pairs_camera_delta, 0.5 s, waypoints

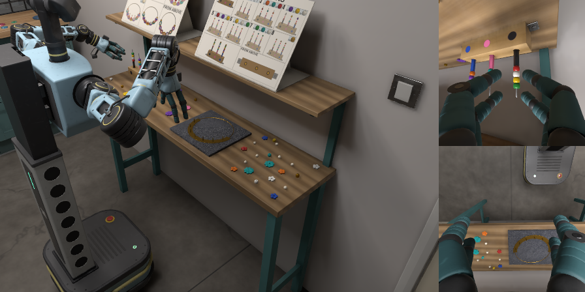R -168 -123 1258, -1 81 58, -67 -44 60, 112, tips 19 -66 131, 19 66 131, -19 66 131, -19 -66 131. L -527 -492 1999, 78 35 52, -27 -56 78, 28, tips 19 22 131, 19 -22 131, -19 -22 131, -19 22 131. Base. Camera 1706, 1 -81 -58

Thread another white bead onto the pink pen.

R: position x=+0 y=+0 z=+0 middle middle_x=+0 middle_y=+0 middle_z=+0 ring ring_x=+0 ring_y=+0 ring_z=+0 | L: position x=-67 y=+74 z=+14 rotation rx=-0.5 ry=+24.3 rz=+23.4 index index_x=+0 index_y=+0 index_z=+0 middle middle_x=+0 middle_y=+0 middle_z=+0 ring ring_x=+0 ring_y=+0 ring_z=+0 | base forward=+0 left=+0 turn_left=+0.0
